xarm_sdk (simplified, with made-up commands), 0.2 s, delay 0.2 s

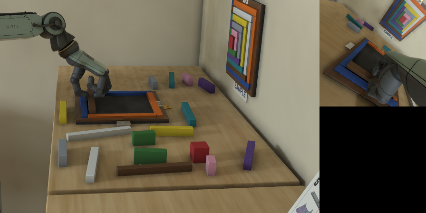R 204 278 22, 0 -1 -100, 69 72 -1, 6, tips 22 37 129, 24 70 131, 8 54 75, -14 52 67. Base. Camera 1295 -821 542, -57 75 -33, 79 61 5
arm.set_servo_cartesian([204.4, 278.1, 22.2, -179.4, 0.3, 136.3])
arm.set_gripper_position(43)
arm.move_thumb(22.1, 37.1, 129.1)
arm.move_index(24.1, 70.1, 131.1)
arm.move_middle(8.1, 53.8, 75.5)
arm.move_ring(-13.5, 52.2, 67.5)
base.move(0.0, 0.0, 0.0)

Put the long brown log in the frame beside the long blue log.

arm.set_servo_cartesian([201.6, 277.4, 15.5, -179.1, -0.8, 136.3])
arm.set_gripper_position(0)
arm.move_thumb(22.4, 44.8, 125.9)
arm.move_index(25.3, 63.1, 127.8)
arm.move_middle(8.1, 53.8, 75.4)
arm.move_ring(-13.5, 52.3, 67.5)
